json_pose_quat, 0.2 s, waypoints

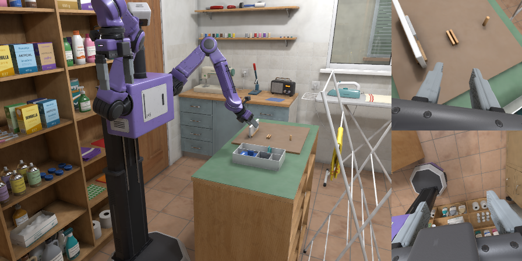R 340 -468 534, 0 0 -100, 0 -100 0, 94. L 461 489 136, 39 59 -71, 84 -54 0, 44. Base. Camera 956 -1131 690, -45 83 -33, 88 47 -2
{"right": {"position": [0.340, -0.468, 0.534], "rotation": [0.000, -1.000, 0.000, 0.000], "gripper": 0.094}, "left": {"position": [0.461, 0.489, 0.136], "rotation": [0.182, -0.811, -0.442, -0.337], "gripper": 0.044}, "base": [0.000, 0.000, 0.000]}

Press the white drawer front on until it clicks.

{"right": {"position": [0.339, -0.468, 0.534]}, "left": {"position": [0.447, 0.538, 0.136], "rotation": [0.214, -0.765, -0.518, -0.318]}}
